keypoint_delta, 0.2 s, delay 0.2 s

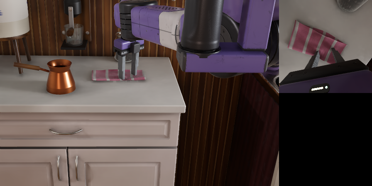R -29 535 1303, -2 100 5, 75 -2 67, 50. Camera 1411, 1 43 90, 100 -3 0

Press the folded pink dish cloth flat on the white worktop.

R517500506455502461543499540
